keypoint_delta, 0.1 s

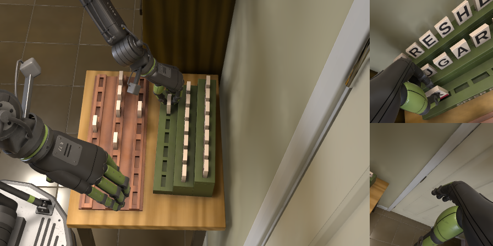R -115 746 370, 0 100 0, 99 0 -13, 96, tips 15 -12 123, 21 106 124, 4 106 125, -13 107 122, -28 104 102. L 24 1164 838, 4 100 0, -100 4 0, 0, tips 15 -35 123, 16 -56 125, 7 -45 63, -10 -42 56, -22 -41 51. Base. Camera 1235, 5 83 55, 100 -6 0

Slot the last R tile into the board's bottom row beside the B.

R500500500 L500501500505499500496500500t501491497i502508497m500500500r500500500l500500500 B500500500
